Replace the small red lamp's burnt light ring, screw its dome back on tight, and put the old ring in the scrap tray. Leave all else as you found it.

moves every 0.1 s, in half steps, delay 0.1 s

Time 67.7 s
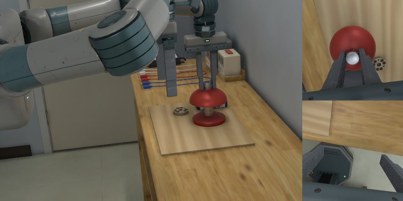C520 R502601551500600500514500401128e483550471 L535633635500600500400500510029e475571696

L499514502500626500500e501508498
L499514502500626500500e501508498
L499514502500624500500e501508498
L499514502500618500500e501510498
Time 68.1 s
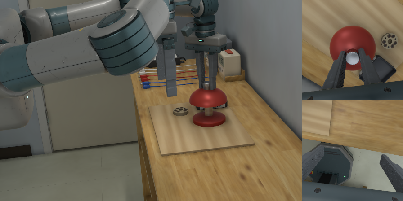C520 R502601551500600500515500401128e483550471 L534633635500600500434500575029e475571696

L499514502500606500500e501508498
L499514502500594500500
L499514502500576500500
L499514502500560500500
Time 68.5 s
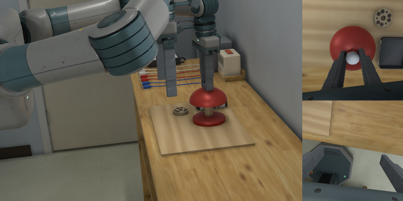C520 R502601551500600500514500401128e483550471 L534633635500600500486500599029e475572696

L499514502500538500500
hold
hold
hold
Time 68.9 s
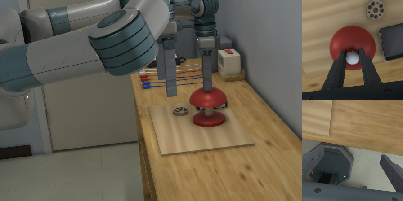C520 R502601551500600500514500401128e483550471 L535633635500600500502500600029e475572696

L497514501500522500500
L497514501500542500500
L497514501500558500500
L497514501500558500500
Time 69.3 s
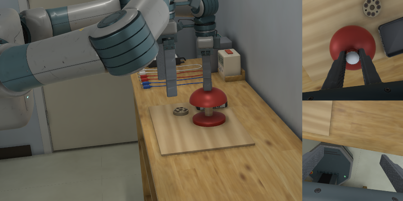C520 R502601551500600500514500401128e483550471 L535633635500600500520500598030e475572696

L497514501500542500500
hold
hold
hold
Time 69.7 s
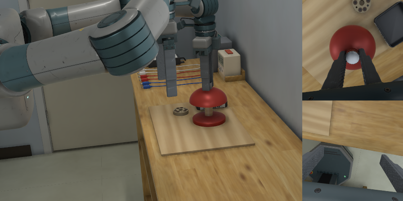C520 R502601551500600500514500401128e483550471 L535633635500600500538500593029e475572696

L496514503
L496514503500500500515
L496510503
L497502501
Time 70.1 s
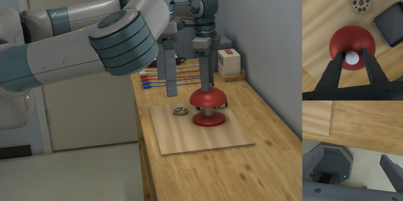C520 R502601551500600500514500401128e483550471 L535633635500600500538500593044e475573696

L496498500
L496492500502500501500
L496480500e504484491
L497464501e501474494
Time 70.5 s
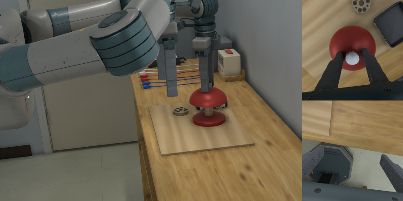C520 R502601551500600500514500401128e483550471 L534632635500600500538500592044e475572696

L496450505500494500500
L489446510500486500500
L471458528500458500500
L452476546500426500500
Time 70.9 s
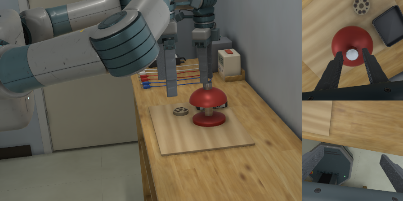C520 R502601551500600500514500401128e483550471 L533624637500600500530500595044e474567697

L437498557500398500500
L433510561500382500500e456506572
L433522561500376500500e452506572
L437530558500372500532e452508568
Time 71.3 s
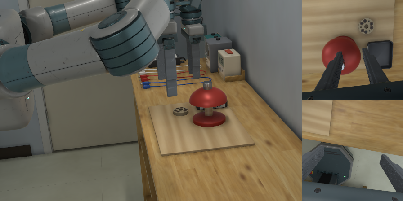C520 R502600551500600500515500401128e483550471 L522625647500600500467500594044e466567710

L441542554499372502500
L448550548499376502500
L461552535499398502500
L474546521500424500500
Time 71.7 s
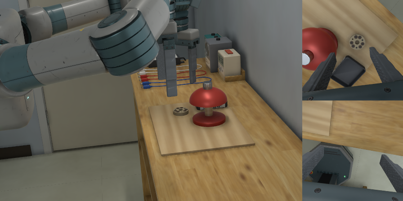C520 R502601551500600500514500401128e483550471 L513633655500600500412500548076e458571720

L489530508500456500500
hold
hold
hold
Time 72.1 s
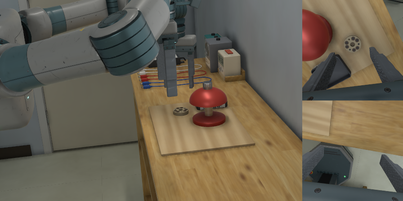C520 R502601551500600500514500401128e483550471 L512637656500600500405500530076e457573721

hold
L496514498500500500493
L496534498
L496564500e504528495
L497582501
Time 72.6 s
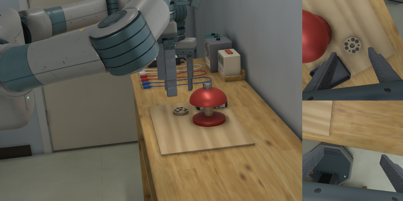C520 R502601551500600500514500401128e483550471 L512642656500600500405500530069e457576721

L497590501
L498586499
L498566499
L498546499500500500500
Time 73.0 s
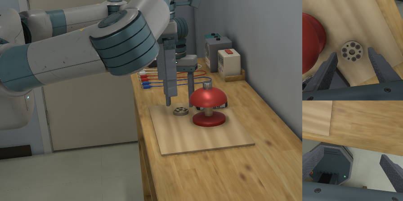C520 R502601552500600500514500401128e483550471 L512657656500600500405500530069e457583721

hold
L497508501
hold
L497500501500500500460
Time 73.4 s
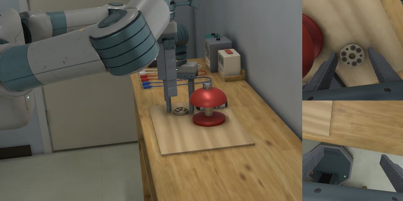C520 R502601551500600500514500401128e483550471 L512660656500600500405500530069e457585721

L498500499500500500460
L498498499500500500460
L498498499500500500490
L498498499500500500490
L498498499500500500490
hold
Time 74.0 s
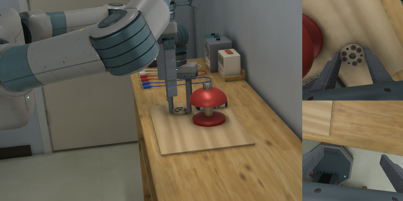C520 R502601551500600500514500401128e483550471 L512660656500600500405500530053e458585721

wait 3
L499484502
L501466503
L514442509
L530430516
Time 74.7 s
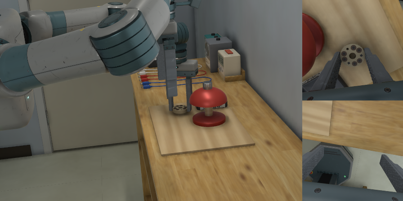C520 R502601551500600500514500401128e483550471 L512656657500600500405500530053e457583721

L564438533
L592460549e523476475
L611488560
L611506560
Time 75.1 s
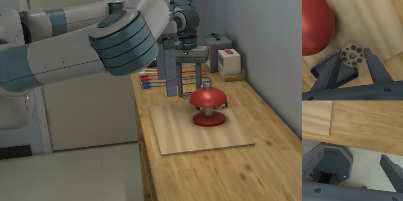C520 R502601551500600500514500401128e483550471 L526648664499600499405499530053e461578718

L588512549
L560512533
L529508518
hold
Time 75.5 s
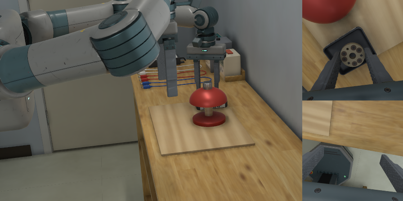C520 R502601551500600500515500401128e483550471 L539650671499600500405499530053e465580713

L501500503
hold
hold
L498510499
L498524499
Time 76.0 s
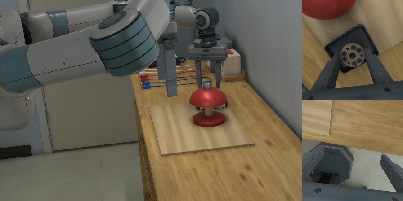C520 R502601551500600500514500401128e483550471 L539651671500600500405500530053e465580713

L498538499
L500542500
L498536499
L498526499501500498510
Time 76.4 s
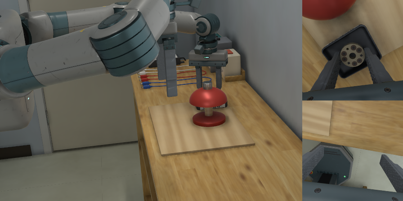C520 R502601551500600500514500401128e483550471 L539658671499600500405499530053e465584712

L498512499
hold
hold
hold
hold
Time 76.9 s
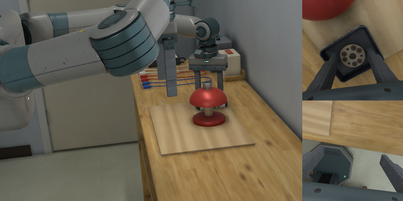C520 R502601551500600500514500401128e483550471 L539660671500600500405500530063e465585712

L498482499e504486495
L498462499
L497428501
L494404499500500500517
L489386499
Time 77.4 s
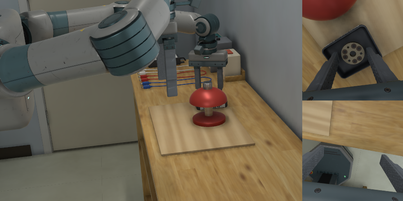C520 R502601551500600500514500401128e483550471 L539653671500600500405500530063e465579713

L484382497
L483402498e496452503
L484428497e497464501
L489462499e502476496
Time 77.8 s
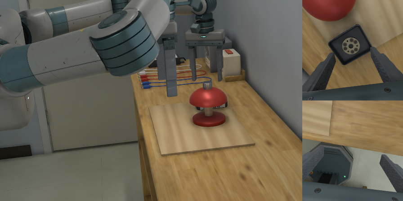C520 R502601551500600500514500401128e483549471 L537634670500600500405500530080e463571714

L494484499e502492496
hold
hold
hold
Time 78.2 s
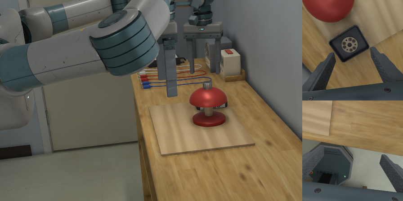C520 R502601551500600500514500401128e483550471 L536631670500600500405500530080e463569714

hold
hold
hold
hold
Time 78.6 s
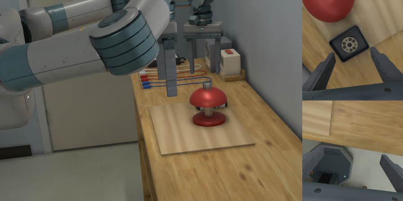C520 R502601551500600500515500401128e483550471 L536631670500600500405500530080e463569714

hold
hold
hold
hold
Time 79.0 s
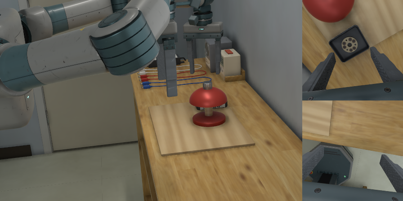C520 R502601551500600500514500401128e483550471 L536631670500600500405500530080e463569714

done
